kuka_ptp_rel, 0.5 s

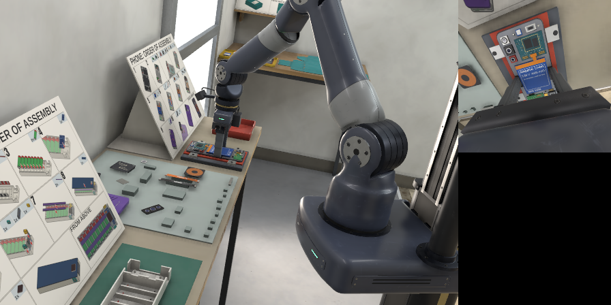R joints 59 44 87 1 48 -39, 302 -397 27, 1 0 -100, -35 -94 -1, 62. Torso joints 525. Base. Camera 589 927 584, -21 -90 -39, -98 17 14

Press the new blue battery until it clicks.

PTP_REL {A1 0.00, A2 -0.77, A3 -0.32, A4 -0.01, A5 1.10, A6 0.01}
